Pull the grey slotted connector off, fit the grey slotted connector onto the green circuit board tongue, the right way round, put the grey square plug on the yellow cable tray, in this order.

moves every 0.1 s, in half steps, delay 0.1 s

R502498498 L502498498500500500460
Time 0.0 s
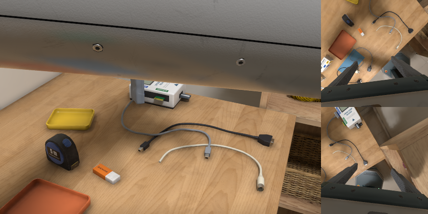C530 R572562440500600500590500544128e657489448 L507557363500600500590500544128e466501290

L499504518502504500460
L489516549504512499460
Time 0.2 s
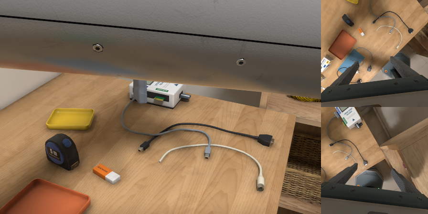C530 R572562440500600500590500544128e656489448 L507557364500600500590500544090e466501291

L480528584506520499460
L474538609507526497500
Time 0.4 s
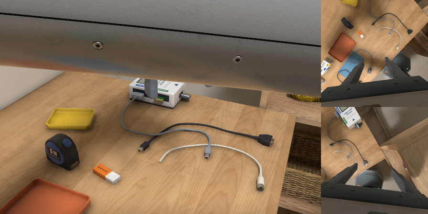C530 R572562440500600500590500544128e656489448 L505559370501600501592498539052e466502295

L471542623509530498500
L468544626511530498500e507518585
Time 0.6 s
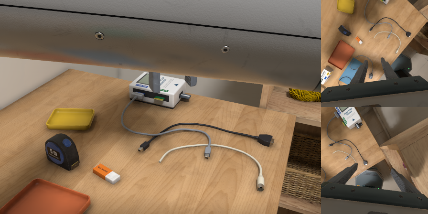C530 R572562440500600500590500544128e656489448 L504562378502600503594497533050e466503298

L468544628512532500500e510518587
L468542628512530500500e513520586
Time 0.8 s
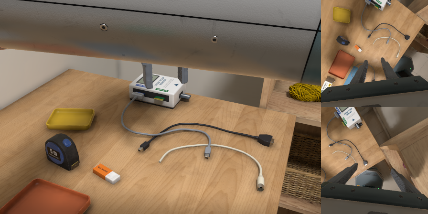C530 R572562441500600500590500544128e656489448 L500567392504600505597495522050e467505309

L468544628512530500500e517520586
L468544628512530500500
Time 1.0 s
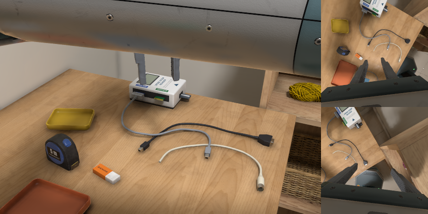C530 R572562440500600500590500544128e656489448 L497571403505600508599494513050e468507316

L468542630514532503500
L468540630514532503500
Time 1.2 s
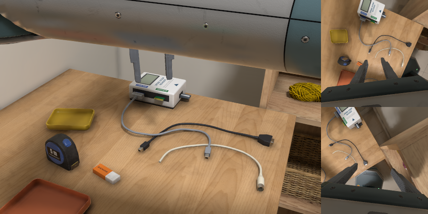C530 R572562440500600500590500544128e657489448 L494575414506599510600493503050e470509324

L468542628514530503500
L468544628514530503500
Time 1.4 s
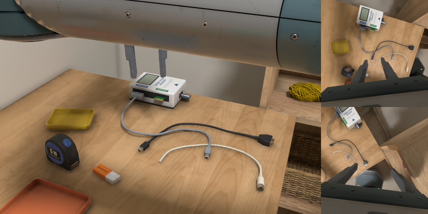C530 R572562440500600500590500544128e657489448 L492578425507599513600493493050e473512332

L468546628513530505500e548528604
L468548628513530505500
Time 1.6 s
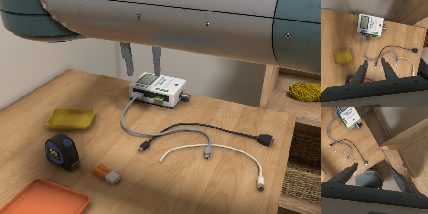C530 R572562440500600500590500544128e657489448 L489583436509598516599494484050e476514340

L469554624513530505500
L470560620513530505500
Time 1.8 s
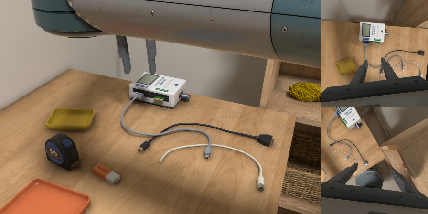C530 R572562440500600500590500544128e656489448 L486586444509598517597495477050e479515345

L474562605513528505500
L480558588513522505500
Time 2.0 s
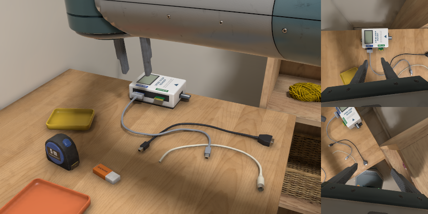C530 R572562440500600500590500544128e656489448 L483593457511597520594496466050e488521359

L487542559509516506500
L495524529
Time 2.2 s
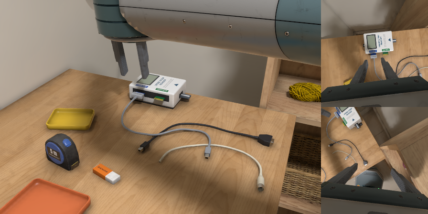C530 R572562441500600500590500544128e656489448 L482598463512597522592498461050e494524365

hold
L500498500504500503500
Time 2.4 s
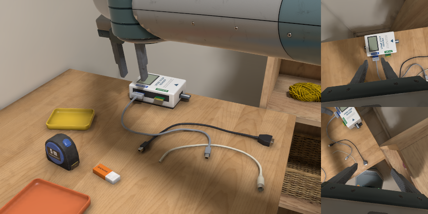C530 R572562440500600500590500544128e656489448 L482599465511597523591499460050e496525366

hold
hold
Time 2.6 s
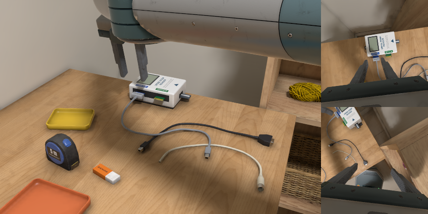C530 R572562440500600500590500544128e657489448 L481599464510597523592500460050e495525366

L504500499
L508520499
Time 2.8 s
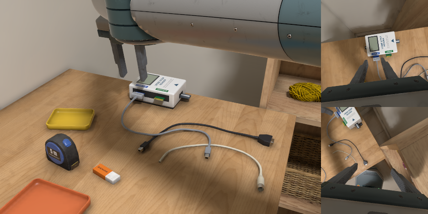C530 R572562440500600500590500544128e657489448 L481599464510597524592500460050e495525365

L513542498
L515564497
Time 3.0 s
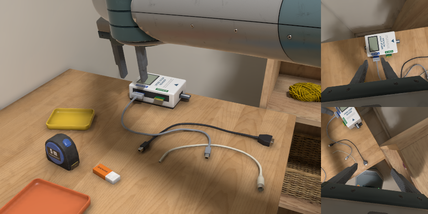C530 R572562440500600500590500544128e657489448 L482602465510597524592500460050e495527366

L511570496500500500500
L507562497
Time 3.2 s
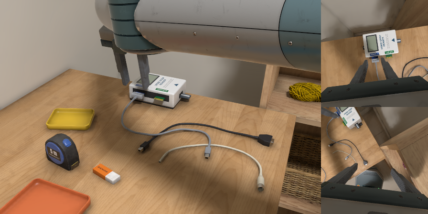C530 R572562440500600500590500544128e657489448 L483608465510597524592500460050e497530366

L504548499e527522519
L504528499
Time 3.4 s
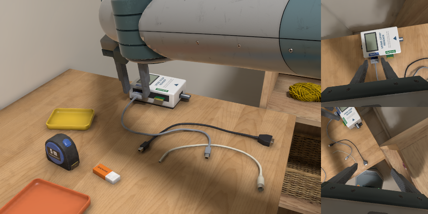C530 R572562440500600500590500544128e656489448 L483613465511597523592500460050e498533367

hold
hold
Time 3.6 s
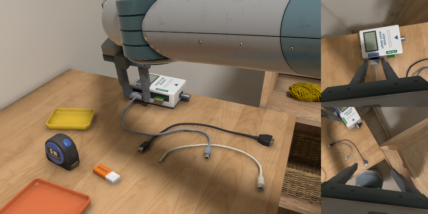C530 R572562440500600500590500544128e656489448 L483615465510597524592500460050e499533368

L503496496500500500460
L503496496500500500460
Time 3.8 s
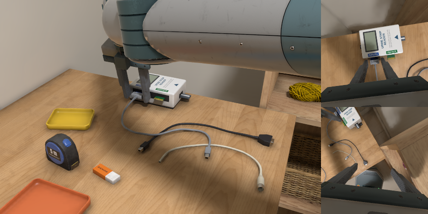C530 R572562440500600500590500544128e656489448 L483615465510597524592500460036e499533368

L503496496500500500464
hold
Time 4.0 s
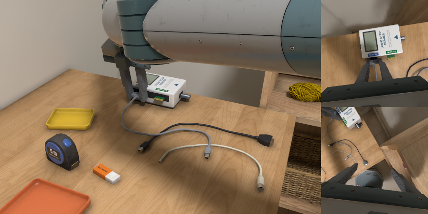C530 R572562440500600500590500544128e657489448 L483615465511597523591500460032e499533368

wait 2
L498496489
L495496481
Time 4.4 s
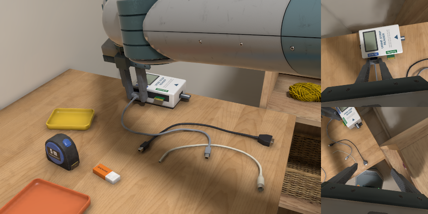C530 R572562441500600500590500544128e657489448 L483615465511597524591500460032e499533367

L491496472
L489496463
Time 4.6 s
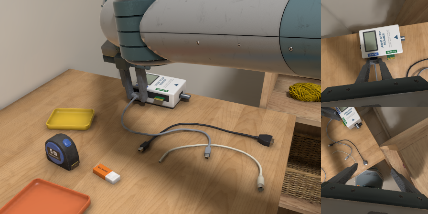C530 R572563441500600500590500544128e657489448 L483615464511596525591500460032e497533365

L491496460
L497496461
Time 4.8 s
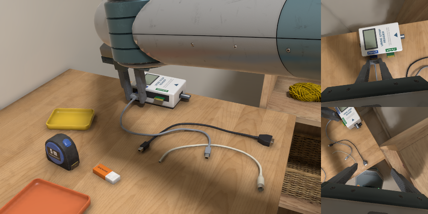C530 R572562441500600500590500544128e657489448 L482615460510597524592500460032e493533362

R502498498 L520498471
R504500503 L539498475
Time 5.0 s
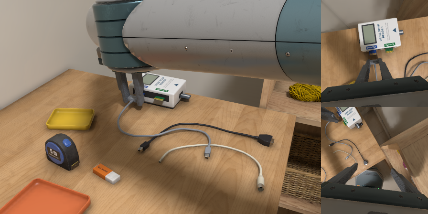C530 R571562440500600500590500544128e656489448 L482615458510597524592500460032e491533359

L554498473
L558496474
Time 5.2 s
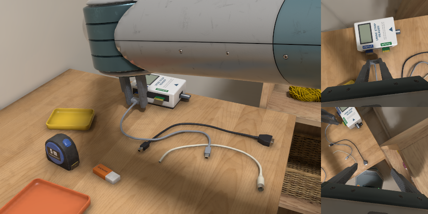C530 R572562441500600500590500544128e656489448 L486615456510597524592500460032e489533356

L553496477
L546496484
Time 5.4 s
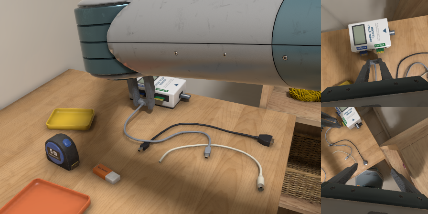C530 R572562440500600500590500544128e657489448 L491615454510597524592500460032e487533354

L535498496
L526498505
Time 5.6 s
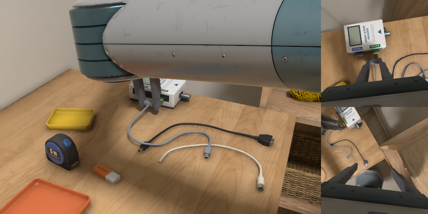C530 R572562440500600500590500544128e656489448 L494615453510597524592500460032e486533353

L518498512
L512496512
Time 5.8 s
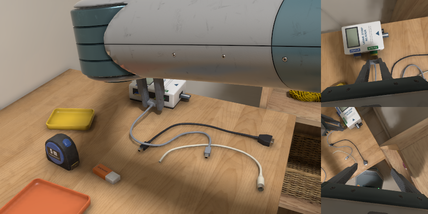C530 R572562440500600500590500544128e656489448 L495615454511597523592500460032e487533354

hold
L504496503
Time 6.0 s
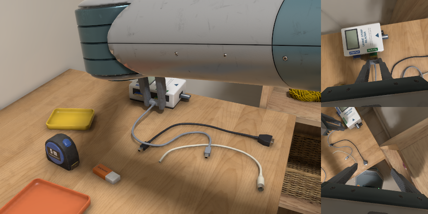C530 R572562440500600500590500544128e656489448 L496615455511597523592500460032e488533355

hold
hold
hold
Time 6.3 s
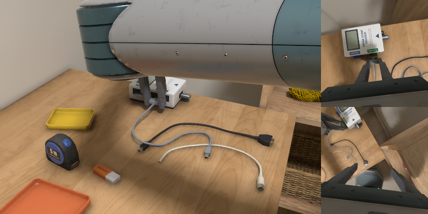C530 R572562440500600500590500544128e656489448 L496615455511597523592500460032e488533355

hold
L505496497
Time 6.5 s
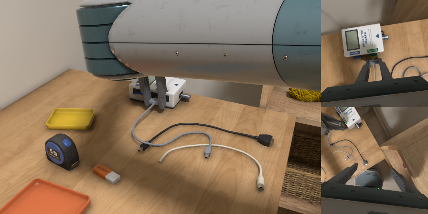C530 R572562440500600500590500544128e656489448 L496615455511597524592500460032e488533355

hold
hold
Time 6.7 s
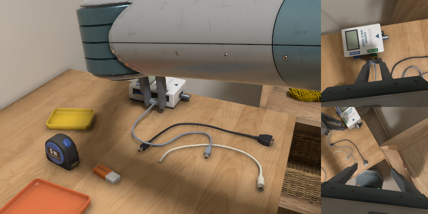C530 R572562440500600500590500544128e656489448 L496615455511597523592500460032e488533355

L502496498
hold
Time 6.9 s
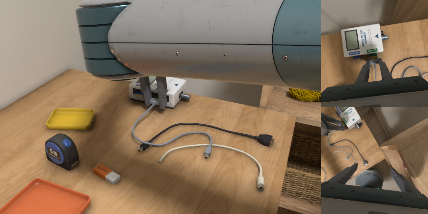C530 R572562440500600500590500544128e656489448 L496615455511597523592500460032e488533355

hold
L503498505
L504500509
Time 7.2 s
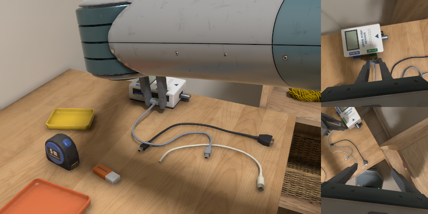C530 R572562440500600500590500544128e656489448 L496615455511597523592500460032e488533355

L506500511
L508498512
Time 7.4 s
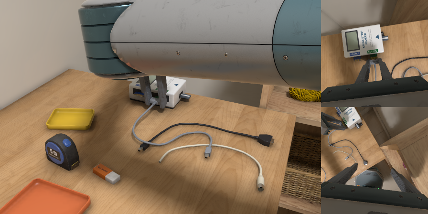C530 R572562440500600500590500544128e656489448 L497615456511597523592500460032e489533356

L508496514
L509496518
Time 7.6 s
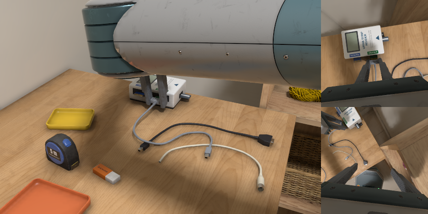C530 R572562440500600500590500544128e656489448 L497615457511597523592500460032e490533357

L512496523
L514496525
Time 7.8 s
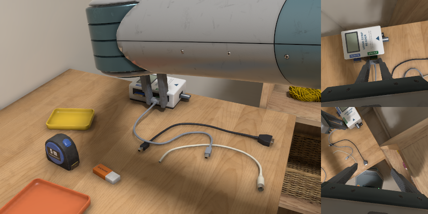C530 R571562440500600500590500544128e656489448 L497615457511597522592499460032e491533359

L512496525
L512496521
